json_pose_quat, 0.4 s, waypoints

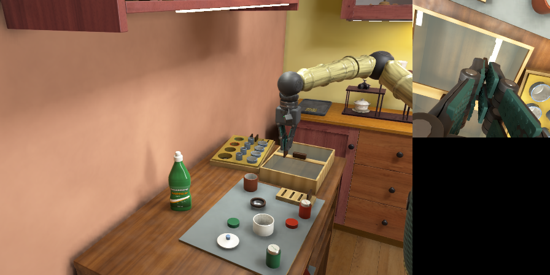R 616 -175 903, -2 0 -100, 100 7 -2, 5. Camera 224 939 1408, 52 -77 -38, -83 -55 -2
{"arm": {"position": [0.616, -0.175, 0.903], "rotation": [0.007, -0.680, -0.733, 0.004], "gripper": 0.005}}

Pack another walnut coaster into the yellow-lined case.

{"arm": {"position": [0.711, -0.289, 0.898], "rotation": [0.003, -0.661, -0.750, 0.002], "gripper": 0.000}}
